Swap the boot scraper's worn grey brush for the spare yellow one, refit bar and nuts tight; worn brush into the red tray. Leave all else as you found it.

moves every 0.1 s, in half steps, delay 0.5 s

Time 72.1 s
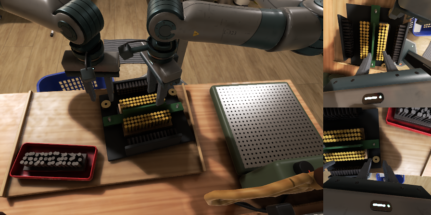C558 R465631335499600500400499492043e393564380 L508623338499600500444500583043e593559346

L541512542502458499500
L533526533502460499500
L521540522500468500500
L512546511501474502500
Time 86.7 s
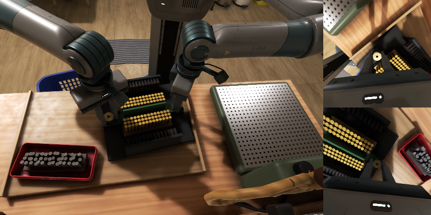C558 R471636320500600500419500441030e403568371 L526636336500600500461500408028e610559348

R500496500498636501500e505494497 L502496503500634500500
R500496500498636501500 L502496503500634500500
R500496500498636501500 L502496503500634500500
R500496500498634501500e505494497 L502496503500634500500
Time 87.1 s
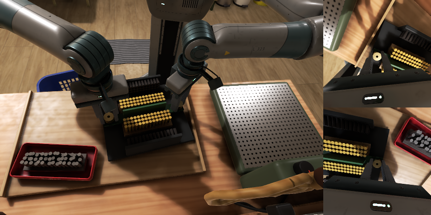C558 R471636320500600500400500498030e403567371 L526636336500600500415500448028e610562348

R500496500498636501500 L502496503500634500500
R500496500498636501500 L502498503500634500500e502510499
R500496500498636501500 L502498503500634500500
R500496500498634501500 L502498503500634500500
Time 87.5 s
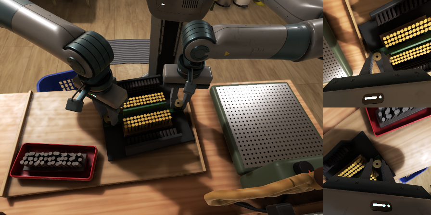C558 R471636320500600501424500565030e403566371 L526636336500600500402500518028e610563348

R501496502498634501500e507494496 L502498503500634500500
R501496502498636501500 L502498503500634500500
R501496502498636501500 L502498503500634500500e497506499
R501496502498634501500e507492496 L502498503500634500500
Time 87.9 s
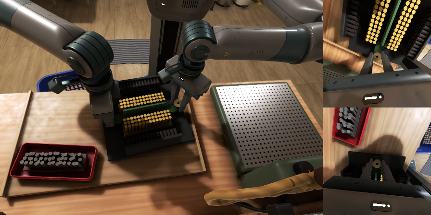C558 R471636320500600500507500600030e403565371 L526636336500600500456500590028e611565348

R501496502498634501500 L502498503500634500500
R501496502498634501500 L502498503500634500500
R501496502500634500500e507492496 L502498503500632500500
R501496502500634500500 L502498503500634500500
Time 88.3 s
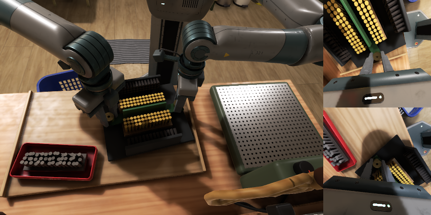C558 R471636320500600500579500561030e403564371 L526636336500600500536500593028e611567348

R501496502500634500500 L502498503500634500500
R501496502498634501500 L502498503500634500500e497506499
R501496502501634502500e506488498 L502498503500634500500
R501496502500634500500 L503498505500634500500
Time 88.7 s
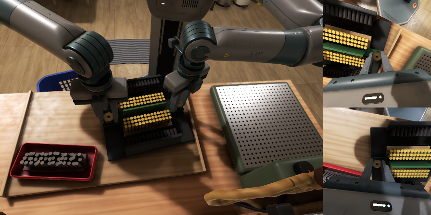C558 R471636320500600500599500483030e403563371 L526636336500600500593500536028e611568348

R501496502500630500500 L503498505500630500500
R501496502501612502500 L502498503500610500500
R501496502501586502500 L502498503500586500500e497502499
R501496502501550502500 L502498503500552500500
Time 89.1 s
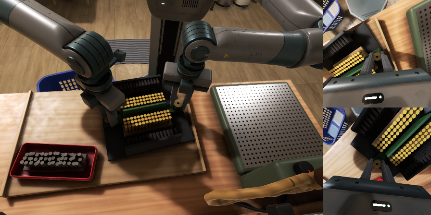C558 R471636320500600500554500416030e403561371 L526636336500600500590500456028e611569348

R501496502500522500500
hold
hold
R501496502500500500511 L503496505500498500512
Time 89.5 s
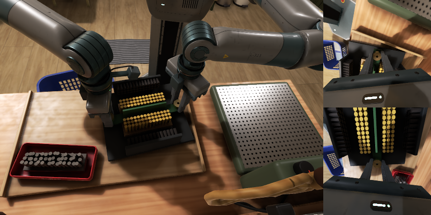C558 R471636320500600500497500400030e403559371 L526636336500600500549500413028e610570348

hold
L502498503
R504498502500478500500 L501498502500480500500
R503498501500448500500 L500500500500448500500
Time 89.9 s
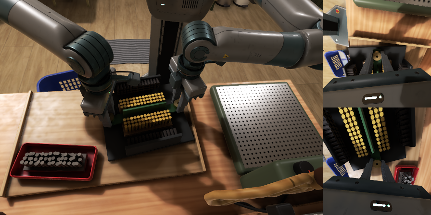C558 R471636320500600500487500401030e404559371 L526636336500600500539500408028e610570348

R501498502500414500500e506506494 L501498502500414500500
R502498503500388500500 L501498502498388501500
R502498503500374500500 L502498503498374501500
R502500503500368500500 L502498503500368500500e500498500
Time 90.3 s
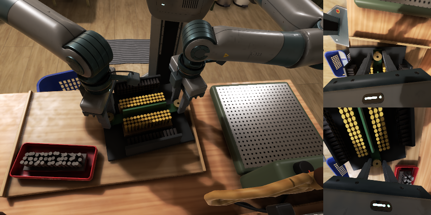C558 R471636320500600500490500401041e404559371 L526636337500600500543500410040e611570348

R501498502498366501500 L501498502500366500500
R501498502498366501500e503504498 L501498502500366500500
R501498502500366500500 L501498502500366500500e500496500
R501498502500366500500 L501498502500366500500
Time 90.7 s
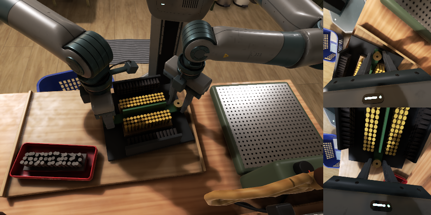C558 R471636320500600500550500413041e403561371 L526636337500600500587500451040e611570348

R501496502500366500500 L501496502500366500500e500492500
R502498503500366500500 L501500502500366500500
R502498503500366500500 L501498502500368500500e503492501
R501498502500366500500 L502498503500366500500
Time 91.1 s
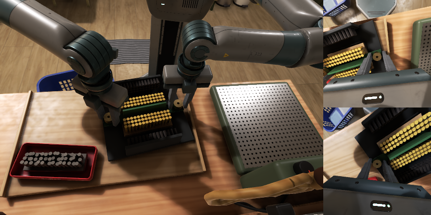C558 R471636320500600500598500478041e403561371 L526636337500600500595500531040e611569348

R501498502500366500500 L502498503500366500500
R501498502500368500500 L502498503500366500500e498492501
R501498502500368500500e503508498 L501498502500366500500
R501498502500366500500 L501498502500366500500
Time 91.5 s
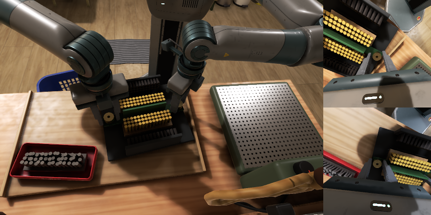C558 R471636320500600500582500557041e403563371 L526636337500600500541500591040e611567348

R501496502500366500500 L501496502501366502500
R502498503501366502500 L502498503501366502500
R502498503501366502500 L504498502500366500500e500494500
R502498503500366500500 L501500502500368500500
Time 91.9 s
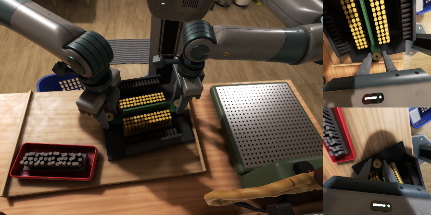C558 R471636320500600500514500599041e403565371 L526636337500600500460500592040e611565348

R501496502500366500500 L501498502500368500500e496486500
R501498502500366500500 L501500502500366500500
R501498502500366500500e503502498 L501498502500366500500
R502498503500366500500 L502498503501366502500
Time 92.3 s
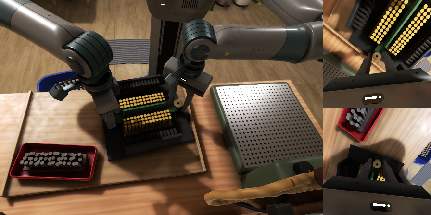C558 R471636320500600500436500577041e403566371 L526636337500600500405500532040e611564348

R502498503500380500500 L502498503501380502500
R502498503500400500500 L502498503500400500500e500492500
R501498502500432500500 L501498502500432500500
R501498502498464501500 L501498502500464500500
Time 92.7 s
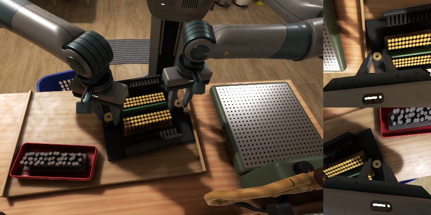C558 R471636320500600500400500504041e403567371 L526636336500600500412500452040e610562348

hold
R503498501500498500460 L503498501500498500460
hold
hold
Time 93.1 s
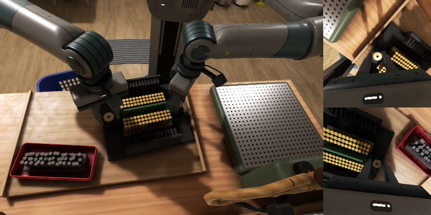C558 R471636320500600500418500443041e403567371 L526636337500600500458500409040e610560348

hold
hold
R501496502498520501500 L502498503500520500500
R501496502498552501500 L502498503500552500500
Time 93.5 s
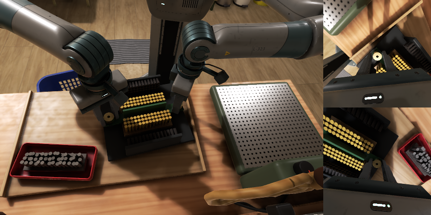C558 R471636320500600500421500439029e403567371 L526636336500600500463500407028e610560348

R501496502498588501500 L502498503500586500500
R501496502500612500500 L502498503500612500500e499512498
R501498502500626500500 L502498503500626500500
R501498502500632500500e505492497 L502498503500632500500
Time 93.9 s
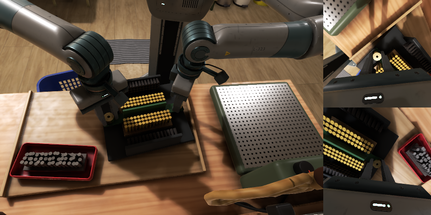C558 R471636320500600500419500441029e403567371 L526636336500600500461500408028e610560348

R501498502500634500500 L502498503500632500500
R501498502500634500500 L502498503500634500500e502512499
R501498502500634500500 L502498503500634500500
R501498502500634500500 L502498503500634500500
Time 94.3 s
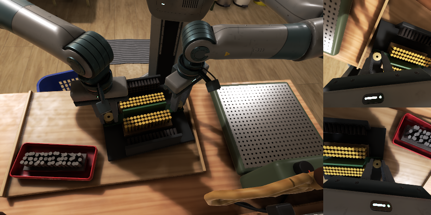C558 R471636320500600500400500499029e403567371 L526636336500600500414500448028e610562348

R501498502500634500500 L502498503500634500500e504510500
R501498502500634500500 L502498503500634500500
R501498502500634500500e507492496 L502498503500634500500
R501498502500634500500 L502498503501634502500
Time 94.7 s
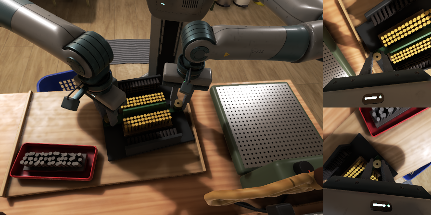C558 R471636320500600500432500573029e403566371 L526636336500600500404500528028e610564348

R501498502500634500500 L502498503500634500500e500506500
R501498502500634500500 L502498503500634500500
R501498502500634500500e507492496 L502498503500634500500
R501498502500634500500 L502498503500634500500
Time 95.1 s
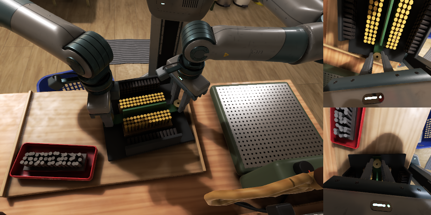C558 R471636320500600500518500598029e403565371 L526636336500600500465500594028e610566348

R501498502500634500500 L502498503500634500500
R501498502500634500500 L502498503500634500500
R501498502500634500500 L502498503500634500500
R501498502500634500500e507490496 L502498503500634500500e498506501
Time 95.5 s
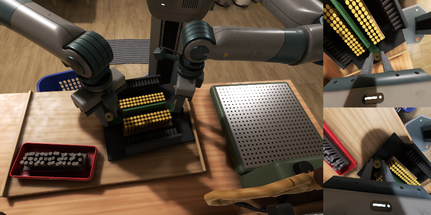C558 R471636320500600500585500553029e403564371 L526636336500600500546500589028e610567348

R500498500500634500500 L502498503500634500500
R500498500500634500500 L502498503500634500500
R500498500500634500500 L502498503500634500500
R500498500500634500500 L502498503500632500500e497504499
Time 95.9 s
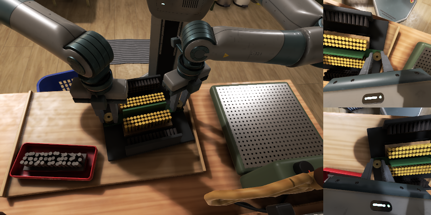C558 R471636320500600500599500483029e403563371 L526636336500600500593500536028e610569348

R500498500500620500500 L502498503500620500500
R500498500500600500500e507492496 L502498503500600500500
R501498502500568500500 L502498503500568500500
R501498502500536500500 L502498503500536500500
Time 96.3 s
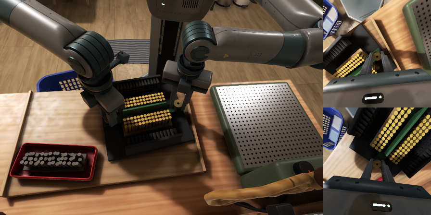C558 R471636320500600500545500411029e403561371 L526636336500600500584500446028e611570348

hold
hold
hold
R501498502500500500512 L502498503500500500512
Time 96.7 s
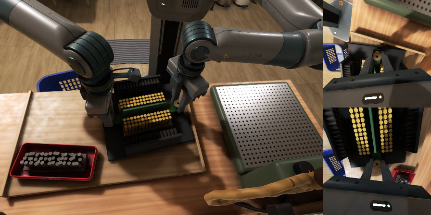C558 R471636320500600500493500400029e404560371 L526636336500600500545500411028e611570348

hold
R501498502
hold
R501498502500490500500 L501498502500492500500
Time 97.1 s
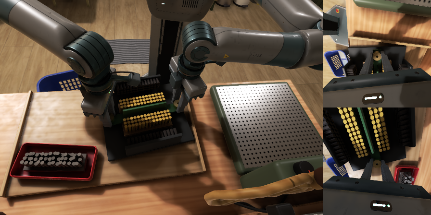C558 R471636320500600500487500401029e404559371 L526636336500600500540500408028e611570348

R502498503500462500500 L501498502500464500500
R502498503500430500500 L502498503500430500500
R502498503498400501500 L502498503500398500500
R501496502498380501500 L502498503500380500500e503496501
